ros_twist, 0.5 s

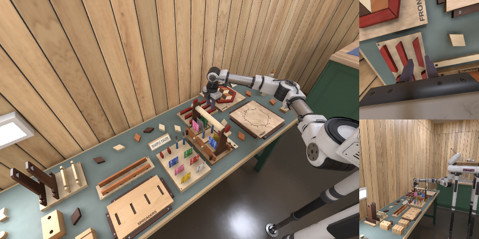R 833 -34 78, -1 0 -100, -100 0 1, 30. Base. Camera 258 570 809, 58 -37 -72, -57 -82 -4

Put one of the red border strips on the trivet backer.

twist: {linear: {x: 0.000, y: -0.001, z: -0.014}, angular: {x: 0.00, y: 0.00, z: -0.01}}
gripper: {position: 0.030}
cmd_vel: {linear: {x: 0.000, y: 0.000}, angular: {z: 0.000}}
